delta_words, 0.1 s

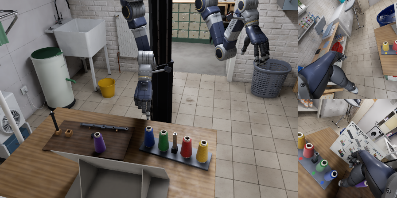R -27 645 841, 1 100 0, -12 0 -99, 61, tips 15 2 126, 21 94 127, 5 62 114, -10 40 66, -21 39 59. L 448 461 973, 0 100 0, -26 0 97, 96, tips 15 12 123, 21 -106 124, 4 -106 125, -13 -107 122, -28 -104 102. Base. Camera 1756, -2 57 82, 100 4 0

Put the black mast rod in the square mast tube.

R right 0 open 10t501485498i495512497m501481461r500500500l501500499 L right 0 B500500500
